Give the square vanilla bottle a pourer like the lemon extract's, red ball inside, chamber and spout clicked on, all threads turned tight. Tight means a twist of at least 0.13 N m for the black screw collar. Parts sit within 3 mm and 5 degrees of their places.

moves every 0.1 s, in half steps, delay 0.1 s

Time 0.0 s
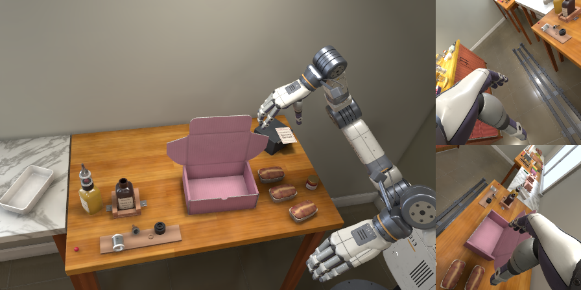C544 R562672458500600500403500476096t515488623i521606624m504606625r487607622l472604602e625687497 L580676350500600500597500524096t515512623i521394624m504394625r487393622l472396602e655669304

hold
R500496500 L500496500
R500488500e500488500 L500488500e500488500
R500474500e500474500 L500474500e500474500
R502460500e500462500 L500462500e500460500
R502450500e500454496 L502452500e500456502
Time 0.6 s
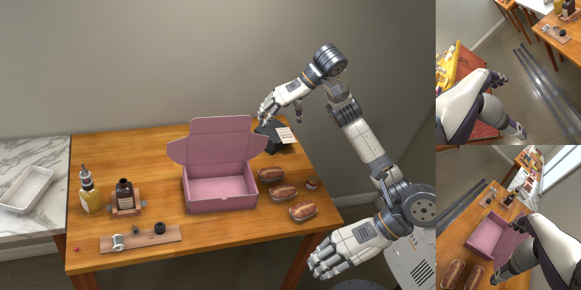C544 R562670458500600500403500476096t515488623i521606624m504606625r487607622l472604602e625685497 L580674350500600500597500524096t515512623i521394624m504394625r487393622l472396602e655667304

R500444500e500448492 L500444500e500452506
R498450500e500450496 L500448500e500454504
R500456500e500456500 L500454500e500456502
R500460500e500460502 L500460500e500458498
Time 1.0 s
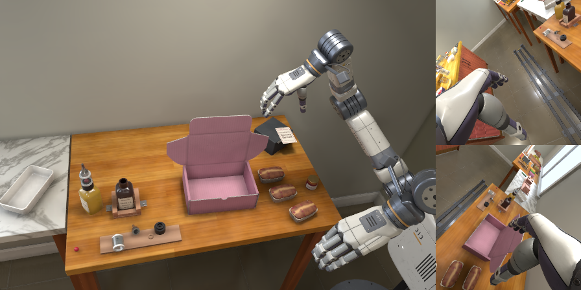C544 R562659458500600500403500476096t515488623i521606624m504606625r487607622l472604602e625675496 L580663350500600500597500524096t515512623i521394624m504394625r487393622l472396602e655658305

R500458500e500458502 L500458500e500456498
R500456500e500456502 L500458500e500456498
R500454500e500454500 L500456500e500454500
R500456500e500456500 L500456500e500456500
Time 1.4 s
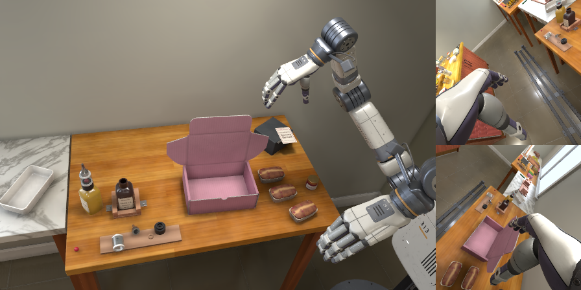C544 R562651458500600500403500476096t515488623i521606624m504606625r487607622l472604602e625666496 L580655350500600500597500524096t515512623i521394624m504394625r487393622l472396602e655649305

R500456500e500456500 L500456500e500456500
R500456500e500456500 L500454500e500456500
R500456500e500456500 L500456500e500456500
R500458500e500458502 L500458500e500456500
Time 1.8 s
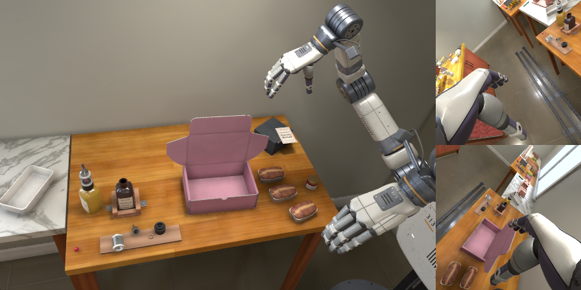C544 R562642458500600500403500476096t515488623i521606624m504606625r487607622l472604602e625657496 L580646350500600500597500524096t515512623i521394624m504394625r487393622l472396602e655640305

R500458500e500456502 L500458500e500456500
R500460500e500458504 L500460500e500456498
R500468500e502464508 L500468500e500460492
R500482500e500478508 L500482500e500474492
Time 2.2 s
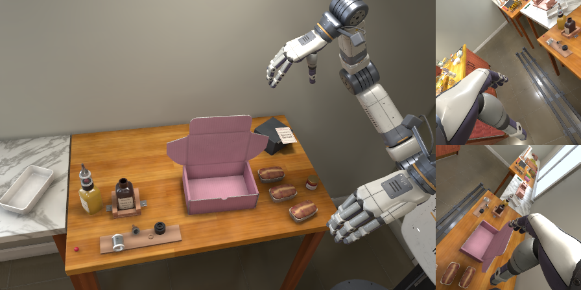C544 R562633458500600500403500476096t515488623i521606624m504606625r487607622l472604602e625649496 L580637350500600500597500524096t515512623i521394624m504394625r487393622l472396602e655631305

hold
hold
hold
hold
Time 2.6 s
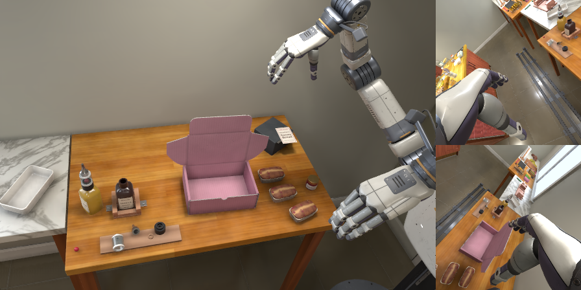C544 R562631458500600500403500476096t515488623i521606624m504606625r487607622l472604602e625646498 L580635350500600500597500524096t515512623i521394624m504394625r487393622l472396602e655628304

hold
hold
B504500497
B511500491
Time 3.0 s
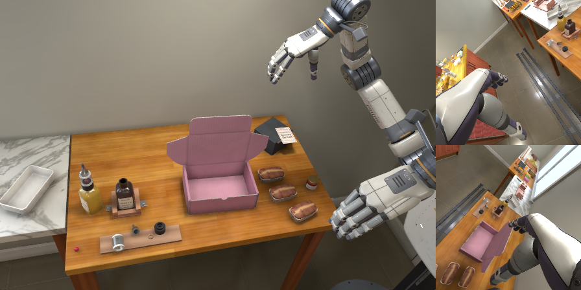C544 R562631458500600500403500476096t515488623i521606624m504606625r487607622l472604602e625646498 L580635350500600500597500524096t515512623i521394624m504394625r487393622l472396602e655628304

B520500483
B528500476
B536501470
B543502464
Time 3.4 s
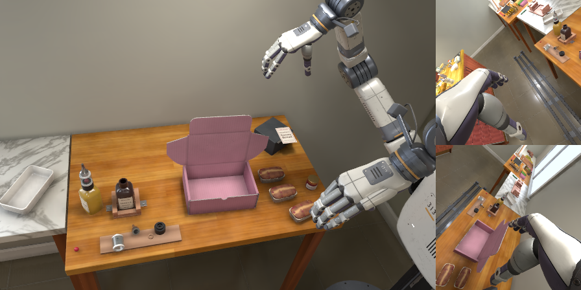C544 R557631464500600500402500482096t515488623i521606624m504606625r487607622l472604602e622646499 L569635355500600500598500518096t515512623i521394624m504394625r487393622l472396602e644628304

B549503459
B553505454
B558508449
B562511446
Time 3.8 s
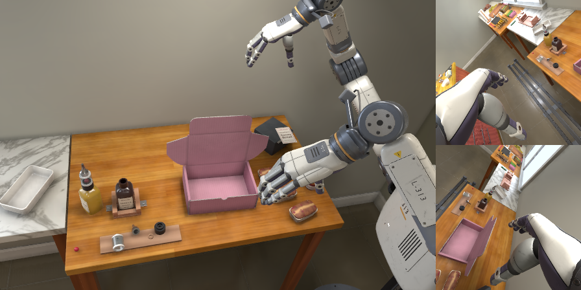C544 R546631476500600500400500494096t515488623i521606624m504606625r487607622l472604602e616646503 L544635366500600500600500506096t515512623i521394624m504394625r487393622l472396602e614628307

B564513444
B565516441
B565519439
B564522438
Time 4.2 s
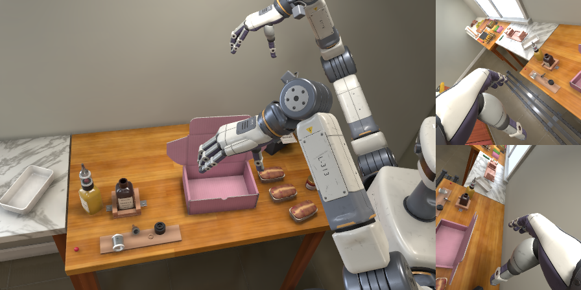C544 R537631488500600500400500509096t515488623i521606624m504606625r487607622l472604602e609646505 L519635380500600500600500491096t515512623i521394624m504394625r487393622l472396602e574628312

B561524438
B557526440
B552527442
B548527445
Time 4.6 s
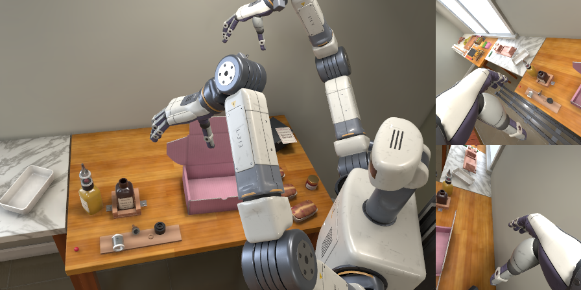C544 R530631501500600500404500529096t515488623i521606624m504606625r487607622l472604602e605646504 L490635399500600500596500471096t515512623i521394624m504394625r487393622l472396602e535628320

B543526448
B537525453
B531524457
B527521462
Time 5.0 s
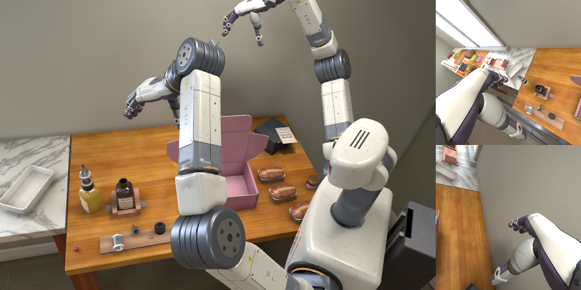C544 R530631509500600500410500543096t515488623i521606624m504606625r487607622l472604602e604646500 L475635414500600500590500457096t515512623i521394624m504394625r487393622l472396602e507628330

B522518468
B516515475
B511511481
B507507488
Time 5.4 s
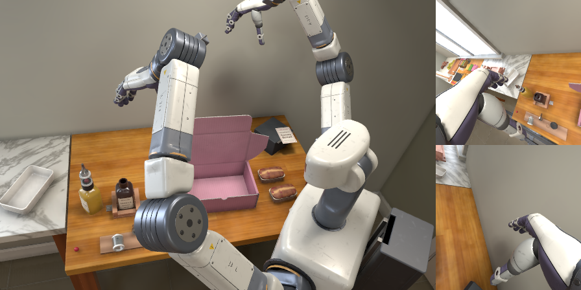C544 R531631512500600500414500551096t515488623i521606624m504606625r487607622l472604602e604646496 L469635422500600500586500449096t515512623i521394624m504394625r487393622l472396602e491628336

hold
hold
hold
E506507
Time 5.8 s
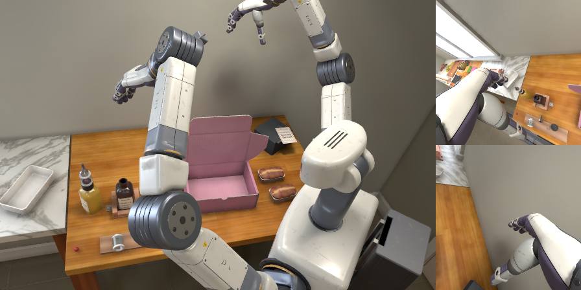C544 R532631512500600500415500552096t515488623i521606624m504606625r487607622l472604602e605646495 L468635423500600500585500448096t515512623i521394624m504394625r487393622l472396602e488628338

E524529
E549560
E570587
E578597
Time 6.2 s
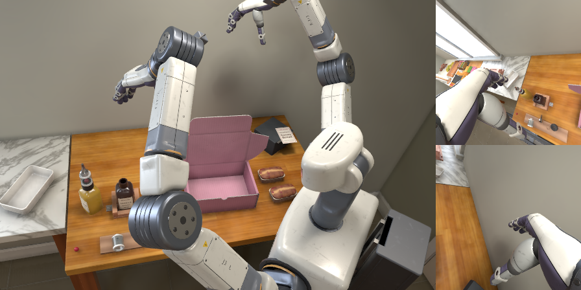C544 R532631512500600500415500552096t515488623i521606624m504606625r487607622l472604602e605646495 L468635423500600500585500448096t515512623i521394624m504394625r487393622l472396602e488628338

E569586
E546557
hold
hold
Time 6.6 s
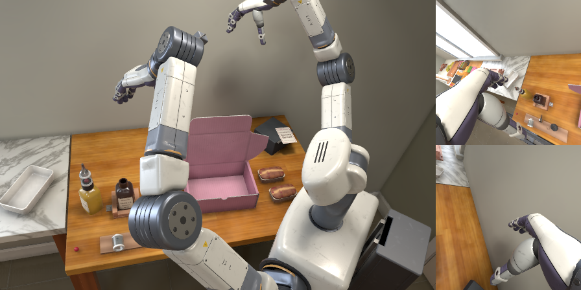C544 R532631512500600500415500552096t515488623i521606624m504606625r487607622l472604602e605646495 L468635423500600500585500448096t515512623i521394624m504394625r487393622l472396602e488628338

hold
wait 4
Lr500502500
Li501500500m501500500r500520501l501508504
Li502500500r501551487l503537506
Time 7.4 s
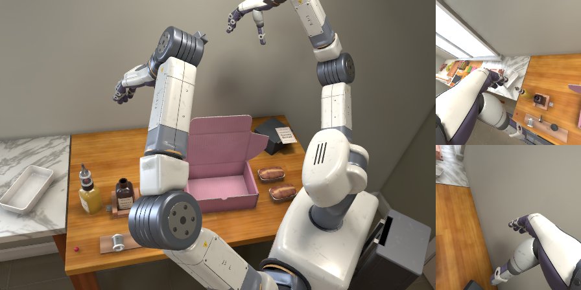C544 R532631512500600500415500552096t515488623i521606624m504606625r487607622l472604602e605646495 L468635423500600500585500448096t515512623i521394624m504394625r487394622l472396602e488628338

Li502500500m502500500r502562458l507561486
Lr502542447l506554460
Lr502516462l505527456
Ll501504474
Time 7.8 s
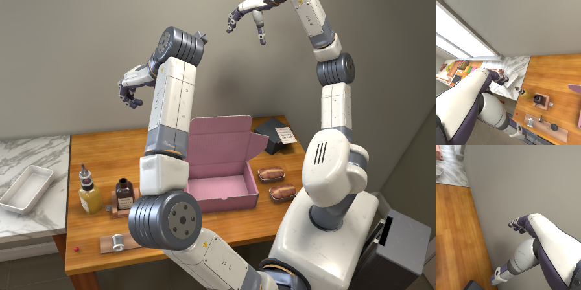C544 R532631512500600500415500552096t515488623i521606624m504606625r487607622l472604602e605646495 L468635423500600500585500448096t515512623i523394624m506394625r489459584l478457590e488628338

Lr500500498l500500491
L500504500500498500500t500495501i501507501m500506500r500499496l500499494
L501526497500492500500t500488501i501515501m500512500
L502552495500484500500t500487501i500514501m500512500
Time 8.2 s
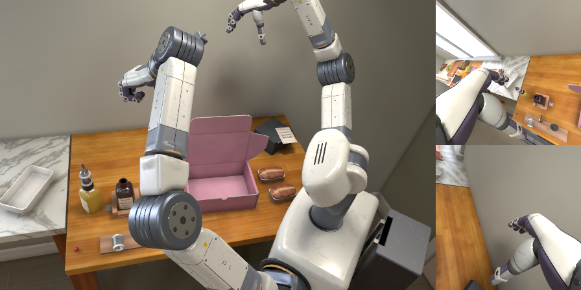C544 R532631512500600500415500552096t515488623i521606624m504606625r487607622l472604602e605646495 L468635423500600500585500448096t515511623i523396625m506395625r490460569l479461562e488628338

L505580490500472500500t500487500i500511500m500512500
L505600490500464500500t500488500i500511500m500512500e485512482
L507614489500460500500t500487500i500511500m500512500e485512488
L507614489500460500500t500489500i500510500m500512500e486512496
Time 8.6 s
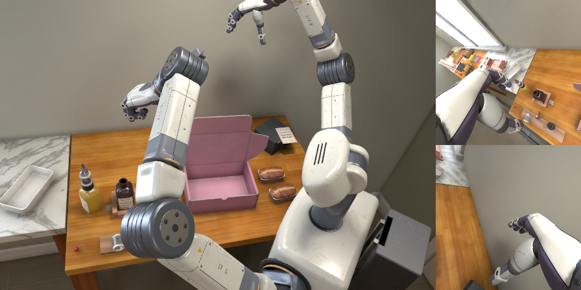C544 R532631512500600500415500552096t515488623i521606624m504606625r487607622l472604602e605646495 L469650422500600500593500463067t515495624i524414626m506411625r490460566l479461559e485630334

L506616487499458498500t500489499i500504499m500504499r500500499e486514507
L506614487499458498500t500498500i500502500m500504500r499500500e488516515
L507612489500458500500t500495499i500505499m500504499r499500500e489516523
L507612489500458500500t501481497i499512499m500512498r500500498l500500498e487518530
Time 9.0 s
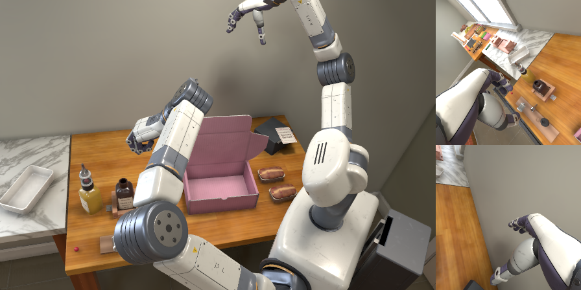C544 R532631512500600500415500552096t515488623i521606624m504606625r487607622l472604602e605646495 L470673419500600500600500491045t515482624i524422625m506421625r490460565l479461559e482633334

L507612489500458500500t500495500i500502500m500502500r501500500l501500500e487520534
L508614487498458501500t500506501i500496501m500497501l500500501
L508612487500458500500
L507612489500458500500i500496500
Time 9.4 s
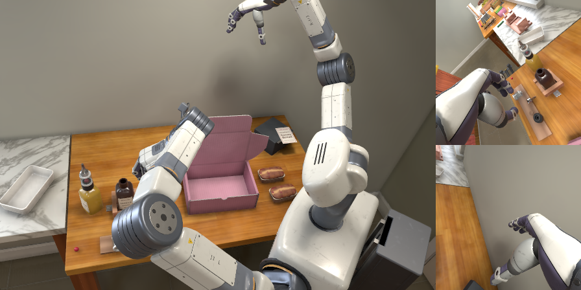C544 R532631512500600500415500552096t515488623i521606624m504606625r487607622l472604602e605646495 L472695417500600500598500520034t515476624i524427625m506426625r490460565l479461559e479637341

L507614489499458498500e486538550
L507612489499458498500e487540549
L507606489500460500500e486544545
L507598489500464500500e485546541
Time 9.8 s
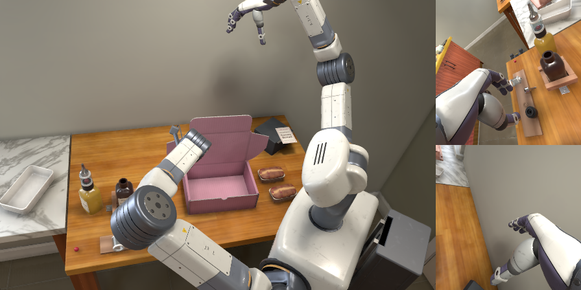C544 R532631512500600500415500552096t515488623i521606624m504606625r487607622l472604602e605646495 L473718414500600500588500547045t515483624i524423625m506423625r491460566l478461560e476645350

L505584490500472500500e488542534
L504568492500476500500
L502550495500482500500
L501534497500488500500
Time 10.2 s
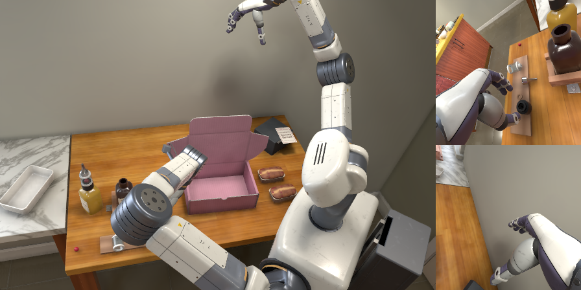C544 R532631512500600500415500552096t515488623i521606624m504606625r487607622l472604602e604646495 L474735412500600500576500565045t515483624i524423625m506423625r491460566l478461560e474653357

L501520497500494500500
hold
hold
hold
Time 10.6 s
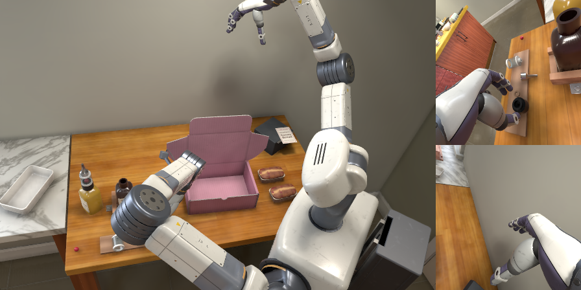C544 R532631512500600500415500552096t515488623i521606624m504606625r487607622l472604602e604646495 L475740412500600500572500569045t515483624i524423625m506423625r491460566l478461560e473656359

hold
hold
L498498501
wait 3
L501518502
L501536502
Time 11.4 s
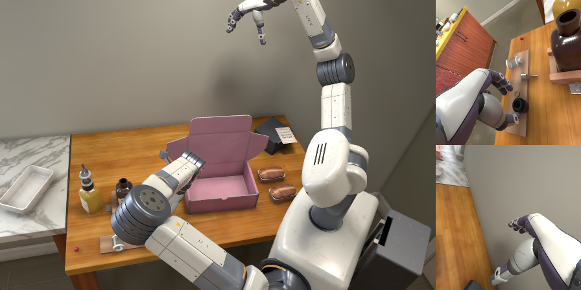C544 R532631512500600500415500552096t515488623i521606624m504606625r487607622l472604602e604646495 L474740412500600500572500569045t515483624i524423625m506423625r491460566l478461560e473656359

L503544501
L500540500
L500532500
L500524500
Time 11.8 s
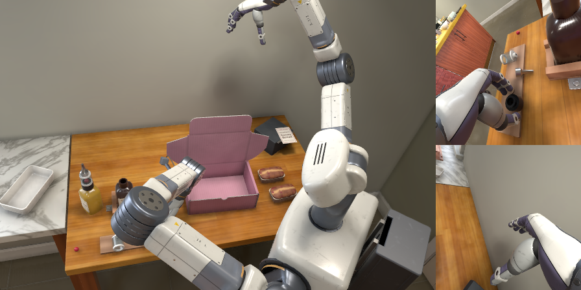C544 R532631512500600500415500552096t515488623i521606624m504606625r487607622l472604602e604646495 L475748412500600500572500569045t515483624i524423625m506423625r491460566l478461560e472661361

L500514500
L500506500
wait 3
Lt500494500i500504500m500505500
hold
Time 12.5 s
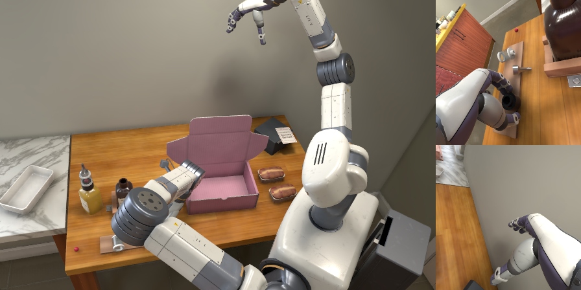C544 R532631512500600500415500552096t515488623i521606624m504606625r487607622l472604602e604646495 L475751412500600500572500569045t515483624i523423625m506423625r491460566l478461560e472663362

Lt500494500i500504500m500505500
Lt500496500i500504500m500505500
Lt500496500i500504500m500505500
Li500504500m500505500
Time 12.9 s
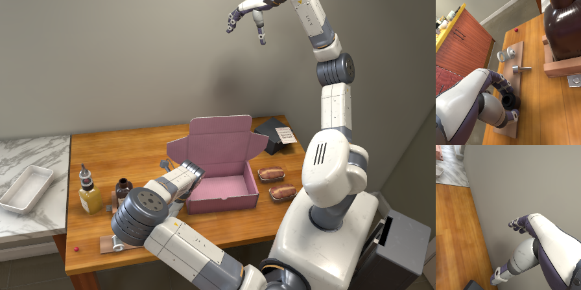C544 R532631512500600500415500552096t515488623i521606624m504606625r487607622l472604602e604646495 L475751412500600500572500569034t515477624i524427625m506429625r491460566l478461560e472663362

Lt500501500i500504500m500499500
Li500504500
Lt500498499i500499500m500502499
Lt500489498i500502499m500506498r499500499l501500499
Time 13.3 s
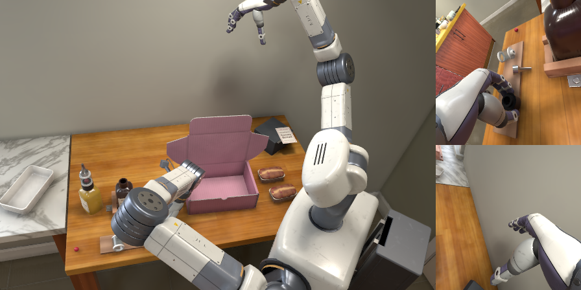C544 R532631512500600500415500552096t515488623i521606624m504606625r487607622l472604602e604646495 L475751412500600500572500569032t515478625i524432625m506430626r491460566l478461560e472663362

Lt501485497i499503499m500507498r500500497l501500497
Lt501489498
Lt501488498i499506499m500507498r500500497l501500497
Lt501487497i499507499m500508498r500500497l501500498
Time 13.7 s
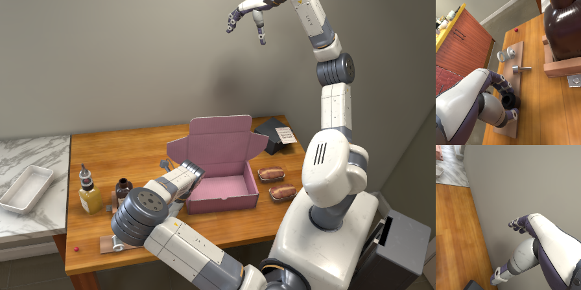C544 R532631512500600500415500552096t515488623i521606624m504606625r487607622l472604602e604646495 L475751412500600500572500569029t515475624i523431625m506431625r490460563l479460557e472663362

Ll500500498
Lt501486497r500500497l500500498
Ll500500498
Lt501485496m500508497r500499497l500499498
L500486500i499507498l500499498
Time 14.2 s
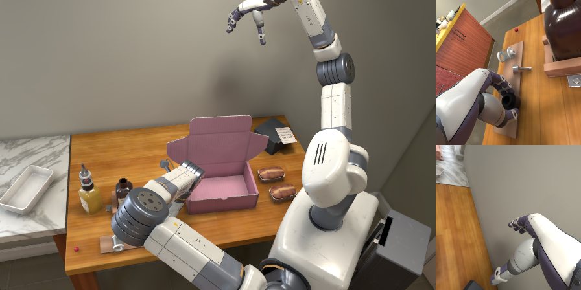C544 R532631512500600500415500552096t515488623i521606624m504606625r487607622l472604602e604646495 L475751412500600500572500569028t516475624i523431625m506431625r491460560l479460555e472663362

L500464500l500499498e506474492
L500434500t501484496m500509497r499499499e511456483
L502410499r499499499l500499499
L499392503499500503500i499508498l500499499
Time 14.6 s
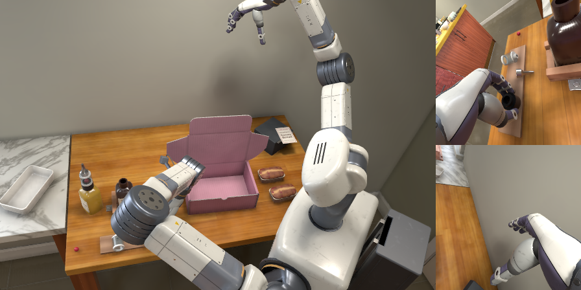C544 R532631512500600500415500552096t515488623i521606624m504606625r487607622l472604602e605646495 L475744412500600500572500569028t516475624i523432625m506432625r490459557l479459552e473658361

L493384505t501483495r500499499
L476394517t501482495m500510497r500498499
L453412535498498501500t501481495i499509498
L432438553e517492526
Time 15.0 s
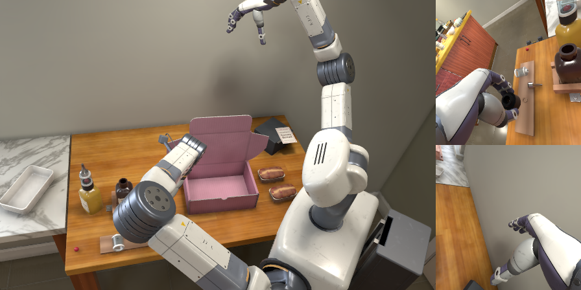C544 R532631512500600500415500552096t515488623i521606624m504606625r487607622l472604602e605646495 L474725413499600500572501569028t516475624i523432625m506432625r490458556l478458551e476648356

L415464566e515508543
L413486566499500503500
L415498561
L429504552
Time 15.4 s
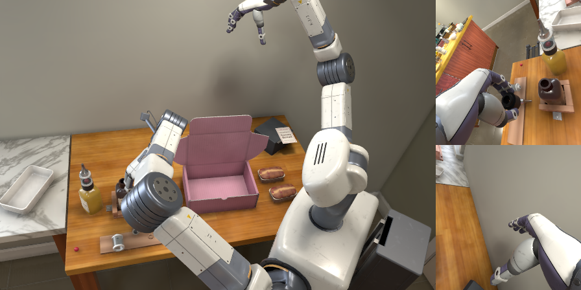C544 R532631512500600500415500552096t515488623i521606624m504606625r487607622l472604602e605646495 L458713425499600498572502570028t515474624i524432625m506431625r490457556l478458551e479649363

L439510545
L456518532
L475524519
L490522508501502502500
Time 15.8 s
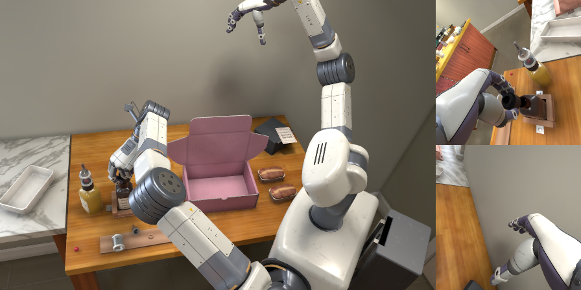C544 R532631512500600500415500552096t515488623i521606624m504606625r487607622l472604602e605646495 L445715434499600498572502570028t515474624i524432625m506431625r490457556l478458551e480657372

L496512501
hold
L500500500
hold
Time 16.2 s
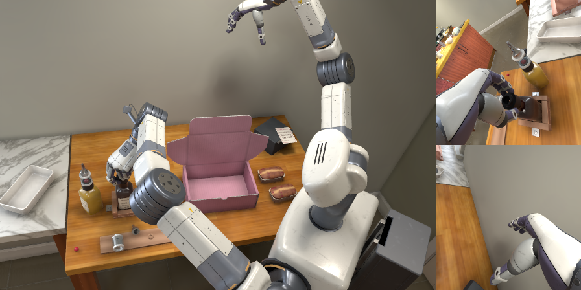C544 R532631512500600500415500552096t515488623i521606624m504606625r487607622l472604602e605646495 L444717435498600498572503569028t515474624i524432625m506431625r490457556l478458551e480659373

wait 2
L500502500
L501504502
L501508502
L500510500
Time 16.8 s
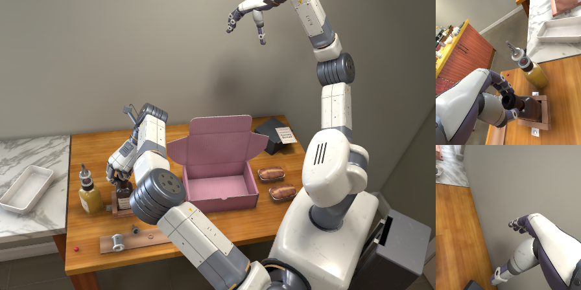C544 R532631512500600500415500552096t515488623i521606624m504606625r487607622l472604602e605646495 L444718435498600498572503569028t515474624i524432625m506431625r490457556l478458551e480659373

L500514500
L500514500
L500512500e503498503
L500512500e503498503
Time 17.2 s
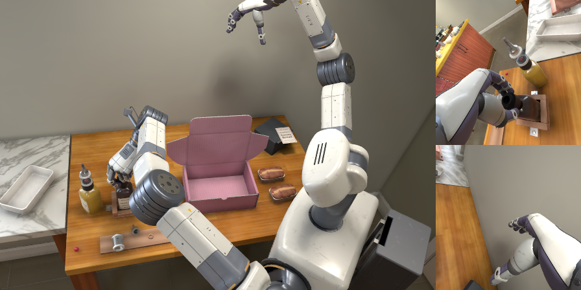C544 R532631512500600500415500552096t515488623i521606624m504606625r487607622l472604602e605646495 L444721435498600498572503569028t515474624i524432625m506431625r490457556l478458551e479660374

Le501500502
hold
Lm500511496
hold
hold
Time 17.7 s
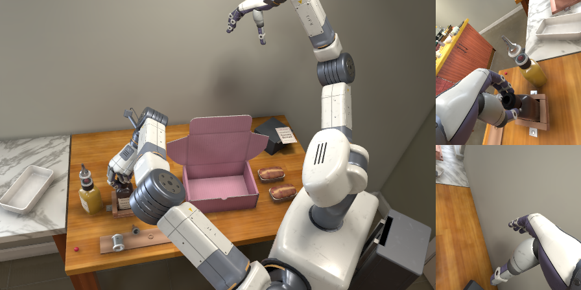C544 R532631512500600500415500552096t515488623i521606624m504606625r487607622l472604602e605646495 L444722435498600498572503569028t515474624i524432625m506432625r490457556l478458551e480660374

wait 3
L498500501500546500500
L498500501497590499500t501484496i499508498m500510497e472464425
L499502498497616497500
L501502497497620497500t501485497i499507498m500509497e464476396
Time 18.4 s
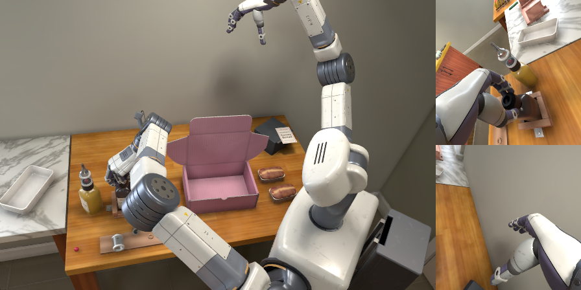C544 R532631512500600500415500552096t515488623i521606624m504606625r487607622l472604602e605646495 L444722436497600498593503537028t516475624i524432625m506432625r490457556l478458551e477656367

L500502500497620497500t501486497
L500502500497618499500e461510395
L500502500499614496500
L500502500499610496500i499506499m499508497e468534416
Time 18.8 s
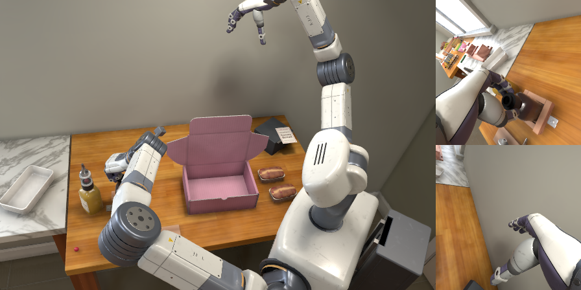C544 R532631512500600500415500552096t515488623i521606624m504606625r487607622l472604602e604646495 L444722435497600497590501457028t516475625i524432625m506432625r490457556l478458551e469655347

L500502500499602498500
L500502500499594498500
L498502501499590498500
L498502501497590499500e475586488
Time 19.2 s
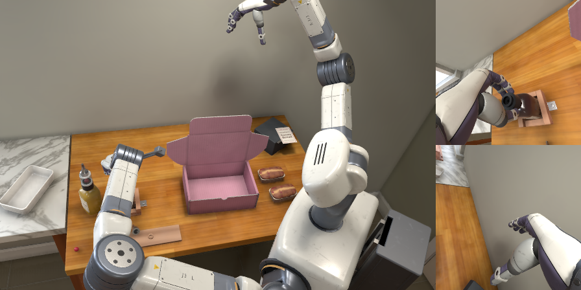C544 R532631512500600500415500552096t515488623i521606624m504606625r487607622l472604602e605646495 L444722435497600498543499410028t516475625i524432625m505432625r490457556l478458551e464663333

L498502501497590499500e476606510
L498502501497596497500e483616538
L497502499497604497500
L500502500497612499500
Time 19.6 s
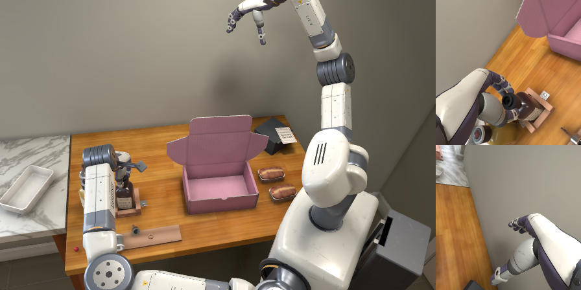C544 R532631512500600500415500552096t515488623i521606624m504606625r487607622l472604602e605646495 L444722435498600498481498402028t516475625i524432625m505432625r490457556l478458551e459682334

L501502502497616499500t499486497m501507498
L501500502497600499500
L501500502498558501500
L500500500499522503500
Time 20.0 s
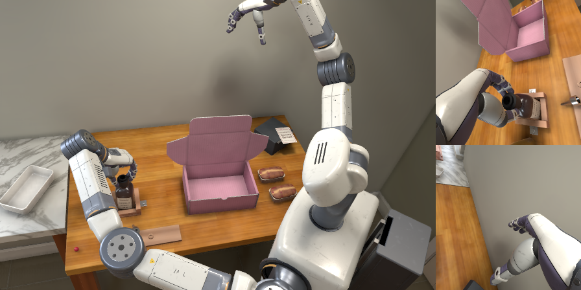C544 R532631512500600500415500552096t515488623i521606624m504606625r487607622l472604602e605646495 L444722435499600499422498438028t516476625i524432625m506432625r490457556l478458551e463688354

hold
hold
Lt499487497i499505499m500506498
Lt500495499i500502499m500502499
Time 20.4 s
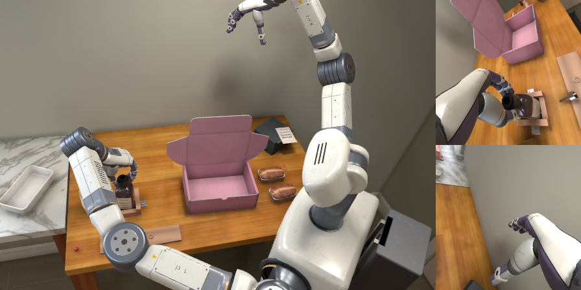C544 R532631512500600500415500552096t515488623i521606624m504606625r487607622l472604602e605646495 L444722435498600499419498441028t516476625i524432625m506432625r490457556l478458551e464687357

Lt500501500i500499500m500499500
Lt500503500i500497500m500497500
Lt500504500i500495500m500495500
Lt500506499i500493500m500493500r500502504l501502502
Lt500504499i500495500m500495500r500501503l501503503
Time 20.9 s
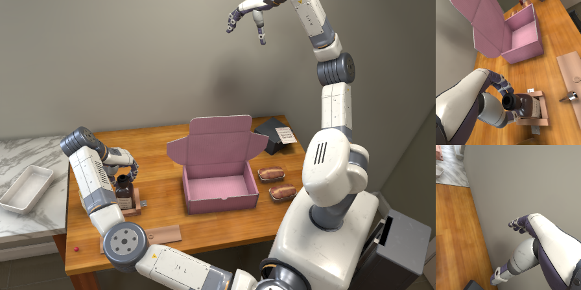C544 R532631512500600500415500552096t515488623i521606624m504606625r487607622l472604602e605646495 L444722435498600499419497441033t516478625i524430625m506430625r490457556l478458551e464687357

Li500498500r500502507l500502505
L500500500500496500500t499500500r500500504l500501504
L498500501500462500500r500500504
L497500499501420502500r500500502l501500502e473504404
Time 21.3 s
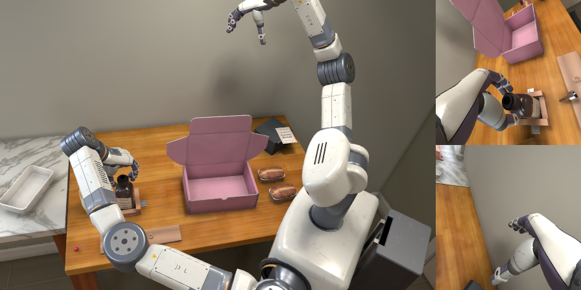C544 R532631512500600500415500552096t515488623i521606624m504606625r487607622l472604602e605646495 L444722435497600499419497441043t515483624i524425625m506424625r490459562l478461556e464687357

L499500496503394503500r500500502
L501498496505390502500l500500502
L502500499504394501500r500500502e492472422
L503500503504400501500r500501501l500500502
